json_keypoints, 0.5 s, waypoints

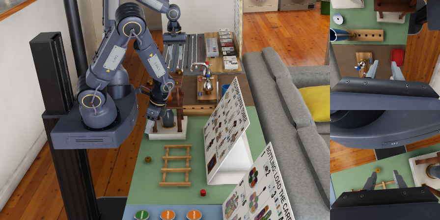R 253 -126 145, -34 6 -94, 19 98 0, 48. L 348 334 282, 0 0 -100, -100 8 0, 38. Base. Camera 474 -1479 933, -10 88 -46, 99 7 -7
{"right": {"points": [294.0, -133.3, 257.9, 247.1, -158.8, 145.2, 259.8, -92.4, 145.2]}, "left": {"points": [348.6, 334.2, 401.6, 319.7, 336.4, 281.6, 377.2, 331.7, 281.5]}, "base": [0.0, 0.0, 0.000]}

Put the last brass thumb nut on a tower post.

{"right": {"points": [284.0, -172.0, 159.3, 235.1, -199.1, 47.9, 244.5, -132.1, 48.0]}, "left": {"points": [348.3, 334.1, 401.6, 319.5, 336.3, 281.6, 376.9, 331.6, 281.6]}, "base": [0.0, 0.1, 0.000]}
